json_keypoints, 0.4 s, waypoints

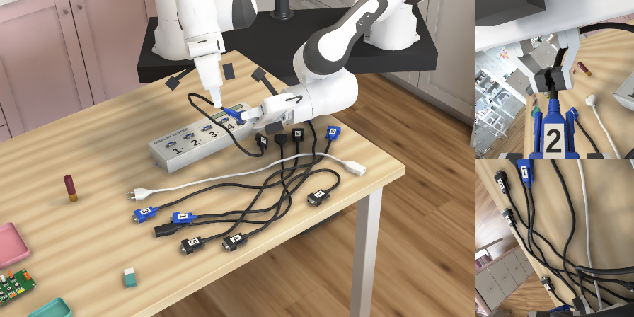R 772 -178 998, 50 18 -85, -86 -3 -52, 6. L 789 -119 960, 33 -94 -3, -67 -21 -71, 47. Camera 2045 -56 1852, -78 -5 -63, -2 100 -6
{"right": {"points": [711.7, -199.3, 1099.0, 783.3, -177.4, 1004.4, 760.9, -178.2, 990.8]}, "left": {"points": [749.3, -6.4, 963.6, 766.7, -126.6, 936.2, 811.8, -112.3, 983.5]}}

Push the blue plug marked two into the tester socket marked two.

{"right": {"points": [711.6, -199.2, 1099.1, 788.8, -177.2, 1007.8, 755.3, -178.4, 987.6]}, "left": {"points": [749.3, -5.7, 963.4, 782.6, -121.0, 952.6, 796.2, -116.6, 966.8]}}
